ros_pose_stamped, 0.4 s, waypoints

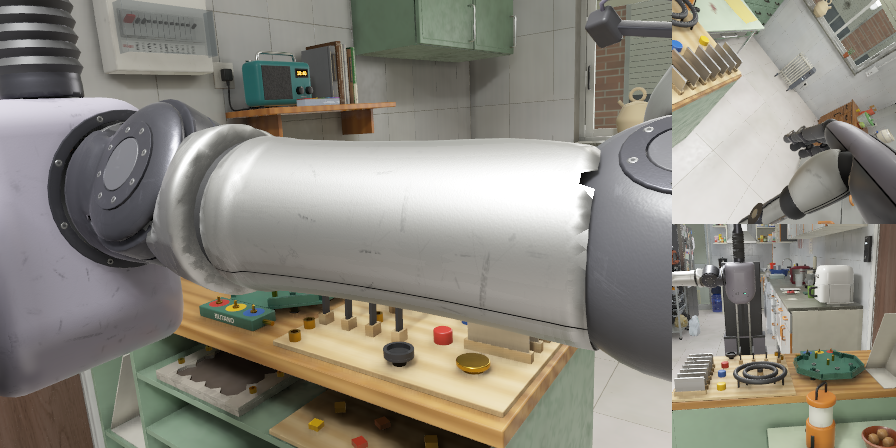R 423 -427 320, 0 1 -100, 100 0 0, 81, tips 13 -10 103, 18 89 104, 3 90 105, -11 90 102. Base. Camera -127 -468 390, 74 65 -20, 65 -76 -8
pose: {position: {x: 0.4235, y: -0.4273, z: 0.3203}, orientation: {x: -0.707, y: -0.707, z: -0.002, w: 0.002}}
gripper: {position: 0.0806}
thumb: {thumb_x: 0.0125, thumb_y: -0.0103, thumb_z: 0.1033}
index: {index_x: 0.0178, index_y: 0.0890, index_z: 0.1043}
middle: {middle_x: 0.0033, middle_y: 0.0896, middle_z: 0.1053}
ring: {ring_x: -0.0106, ring_y: 0.0899, ring_z: 0.1022}
base: {forward: 0.0000, left: 0.0000, turn_left: 0.000}

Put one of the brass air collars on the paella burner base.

pose: {position: {x: 0.4241, y: -0.4240, z: 0.3217}, orientation: {x: -0.707, y: -0.707, z: 0.000, w: 0.000}}
base: {forward: 0.0179, left: 0.0761, turn_left: 0.000}
